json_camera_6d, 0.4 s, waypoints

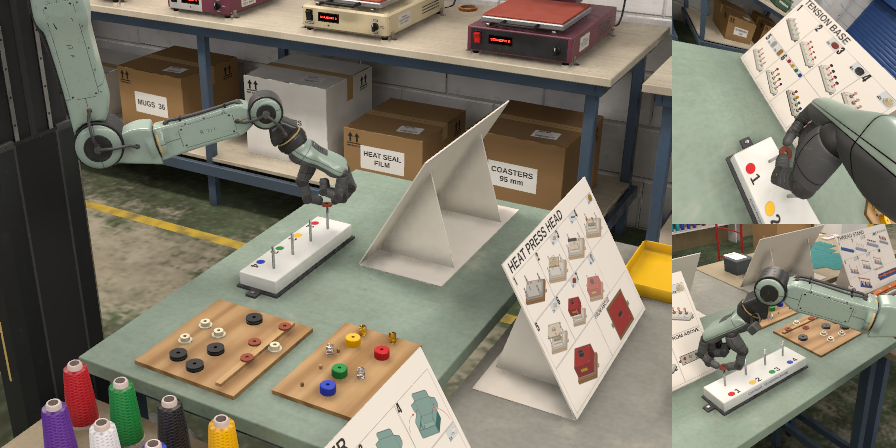R -18 -40 2147, 2 90 43, 100 -2 0, 7, tips 22 37 129, 24 73 131, 8 53 80, -14 50 71. Base. Camera 988, -2 -90 -43
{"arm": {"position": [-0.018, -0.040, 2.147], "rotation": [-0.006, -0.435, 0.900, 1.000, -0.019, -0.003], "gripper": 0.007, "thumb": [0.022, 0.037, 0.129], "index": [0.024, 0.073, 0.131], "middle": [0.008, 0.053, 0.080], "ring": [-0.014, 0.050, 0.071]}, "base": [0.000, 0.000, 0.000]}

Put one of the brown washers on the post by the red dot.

{"arm": {"position": [-0.018, -0.037, 2.149], "rotation": [-0.006, -0.436, 0.900, 1.000, -0.020, -0.003], "gripper": 0.000, "thumb": [0.022, 0.040, 0.128], "index": [0.024, 0.070, 0.129], "middle": [0.008, 0.053, 0.080], "ring": [-0.014, 0.050, 0.072]}, "base": [0.000, 0.000, 0.000]}
